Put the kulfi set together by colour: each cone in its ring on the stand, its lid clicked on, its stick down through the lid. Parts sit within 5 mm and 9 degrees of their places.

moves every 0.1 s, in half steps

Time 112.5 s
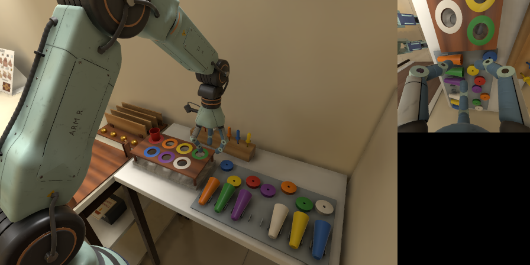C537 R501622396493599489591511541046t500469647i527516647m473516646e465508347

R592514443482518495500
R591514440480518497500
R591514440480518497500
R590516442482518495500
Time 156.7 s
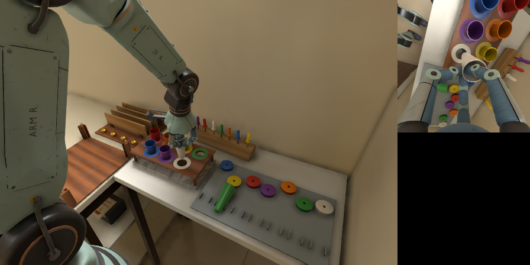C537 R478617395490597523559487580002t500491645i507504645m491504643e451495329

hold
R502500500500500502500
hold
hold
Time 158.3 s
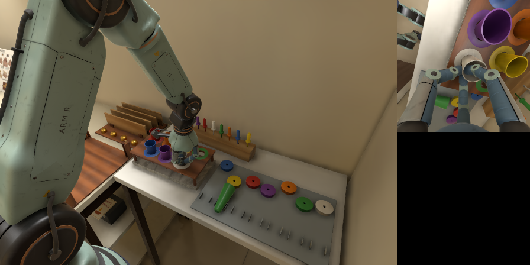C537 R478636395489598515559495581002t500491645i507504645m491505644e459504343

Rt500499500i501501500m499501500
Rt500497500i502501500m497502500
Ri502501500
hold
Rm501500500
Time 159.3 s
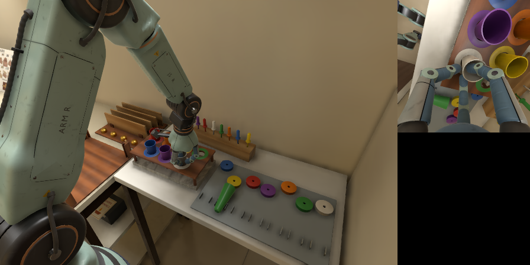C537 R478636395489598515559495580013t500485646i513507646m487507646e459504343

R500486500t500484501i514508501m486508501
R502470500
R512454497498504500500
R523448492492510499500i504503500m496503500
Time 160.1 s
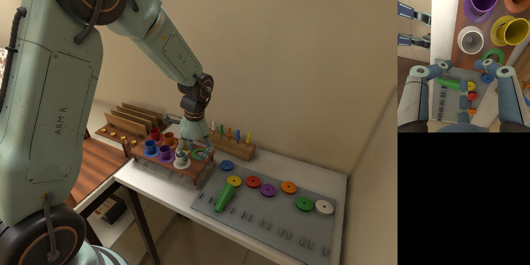C537 R489626391490599500575508565046t500469647i527516647m473516647e459502340

R541510487474530498500
R541510489476528500500
R543512489476530500500
R543512487474530498500
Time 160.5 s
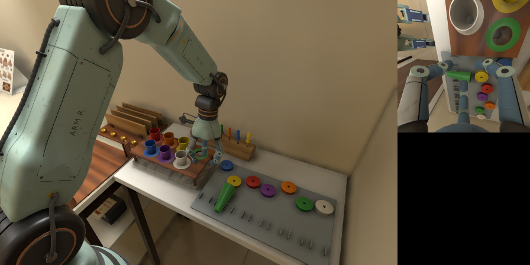C537 R497628389488598486587517547046t500469647i527516647m473516647e466508346

R541512487474528498500
R539514487476528498500
R541514487476530498500
R541514487476530500500
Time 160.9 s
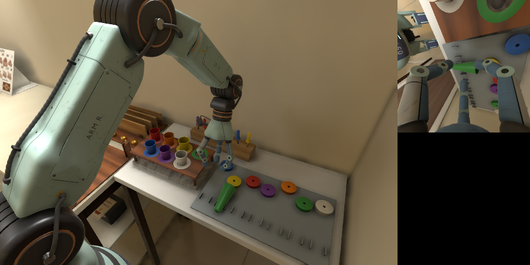C537 R507631385483593468595524519046t500469647i527516647m473516647e473517352

R541516487476530500500
R541516487478528498500
R541516485480522499500
R539516485486516499500
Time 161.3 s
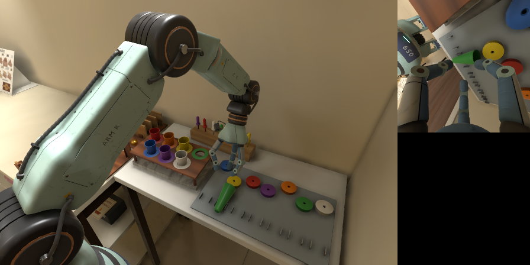C537 R516634382476587458597525497046t500469647i527516647m473516647e482528357

R525510492492508499500
hold
R498500500500500500500
R498500500
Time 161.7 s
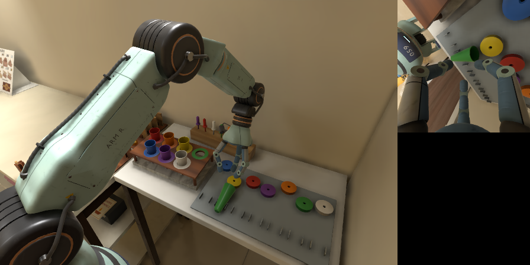C537 R518635381475586457597525494046t500469647i527516647m473516647e484531357

R500506500t500506500i495497500m505497500
R500530502
R500554500t500506500i495497500m505497500
R496558494t500506500i495497500m505497500
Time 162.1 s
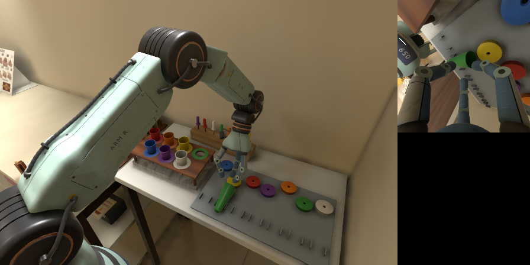C537 R518643381475586457597525494034t500475647i522513647m478513647e485535359

R491550485t500506500i495497500m505497500
R486532477t500506500i495497500m505497500
R484514473t500506500i495497500m505497500
R489502481t500506500i495497500m505497500
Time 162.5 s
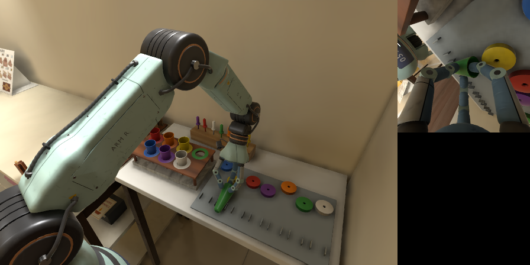C537 R515649376475587457597525494021t500483647i516510647m484510647e486536359

R496500494500502500500t500506500i495497500m505497500
Rt500506500i495497500m505497500
Rt500506499i495497499m501500499
Rt500501499i494497499
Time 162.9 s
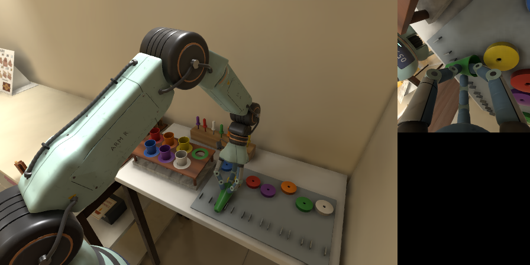C537 R515649376474586457597525493012t500488647i512507647m486509648e486535358

Rt500503498i497498498m505496497
Rt500507497i493495496m511493496
Rt500510496i490494494m514492494
Ri489494494m514491493
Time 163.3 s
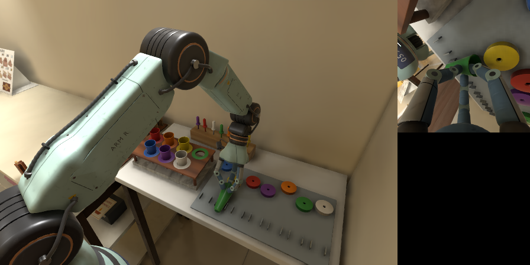C537 R515649375474586457597525493010t500489647i511506647m487509648e486535358

Rt500509496i487493493m514490492
R498496500t500511494i485492491m516488490
R494472494
R491442489
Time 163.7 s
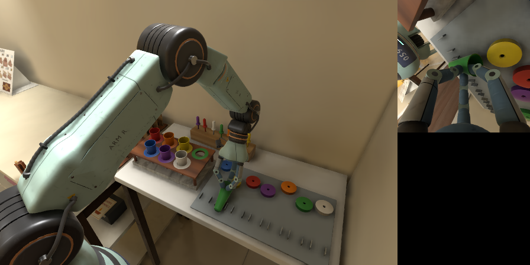C537 R514644375474586456597525493004t500492645i510506647m491504645e485533357

R487420487504498498500t500509496i487493492m510493494
R482418493506496498500t500508496i487492491m511496494
R479432511514488497500t500507497i491493494m509497495
R476448528524482496500t500506497i493494495m508498496
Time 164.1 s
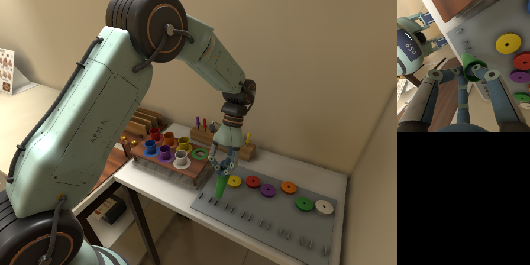C537 R510628375479591463597523501000t500493645i507506645m492503644e478519351

R473460536529478494500t500504498i494495497m506498497
R473466538531476494500t500505497i493494496m507498496
R473470540531478494500i494494496
R475472540531478492500t500506497i492493495
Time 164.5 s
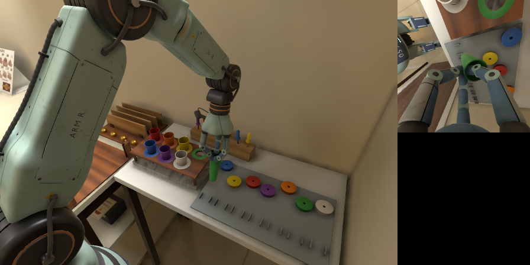C537 R504621384489598482596515523001t500492645i508506646m493503644e468508344

R475474542531478492500t500505498i494494496m506498497
R473476542531476494500
R473480542531476494500
R475482544531478494500t500505497
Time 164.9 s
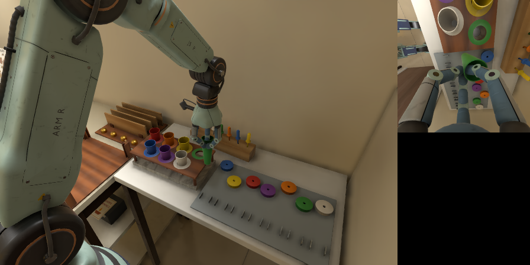C537 R498616394496600503591502542001t500492646i508505646m492503644e460502339

R475484544531478494500
R473488544531478494500
R475502540524482496500t500506497i492494495m507497496
R481512535516488497500i493494496m507498497
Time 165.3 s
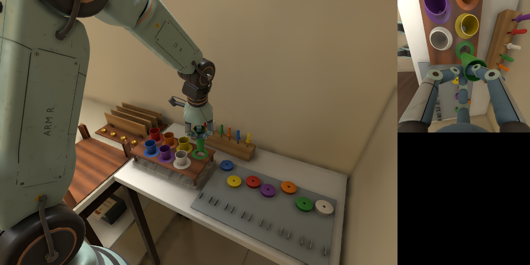C537 R493615404498597522584489554001t500492645i508505646m493503644e456499336

R490512521508494499500t500505497i494495496m506498497
R496504506
R498500500502500500500
hold
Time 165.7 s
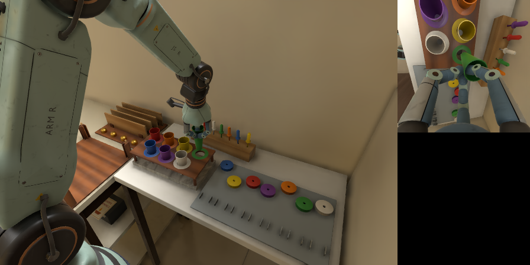C537 R492616406498597525583487555001t500492645i508505646m493503645e456499336

hold
R502530500498500500500
R502558498494500500500
R502572500
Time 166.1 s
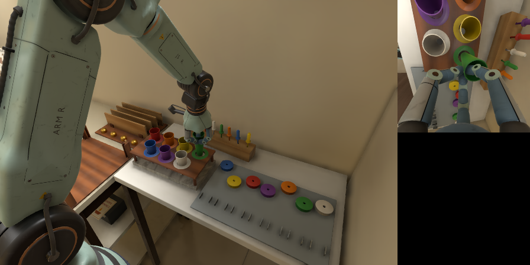C537 R492625406498597523583489555001t500492645i508505645m493503645e459502340

R500570500
R500556498
R500536498t500506497i493494496m507497496
R500516500i495494497m506498497
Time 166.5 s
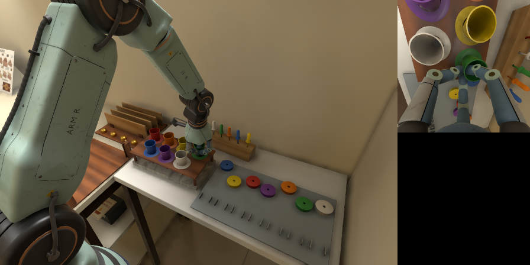C537 R493635406498597522583489555001t500492645i508505646m493503644e463507346

hold
R500500500
Rt500505497i494495496
Rt500504498i495496497m504499498
Rt500501499i498499499m502500499
Rt500499500i501501500m499501500
Rt500497500i503501500m497502500
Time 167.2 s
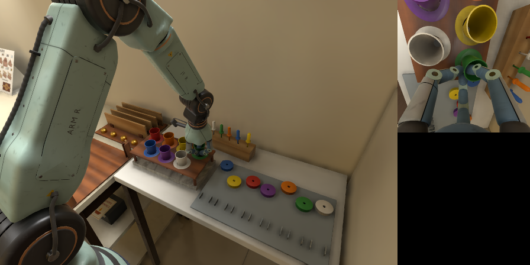C537 R493635406498597523583489555003t500491645i509506646m492503645e463507346

Rt500496500i504501500
Ri503501500
Rt500497501m498502501
Rt500497501m497502502
Rt500497501i501501501m497503502
hold
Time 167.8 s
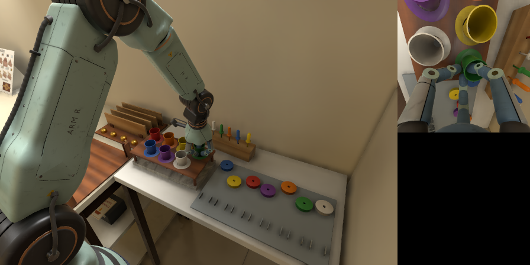C537 R493636406498597523583489555014t500485646i513508646m487507646e463507347

hold
R500488500t500488500i510506500m489507500
R500476500t500476500i520512500m479512500
R506468498t500476500i521512500m479512500
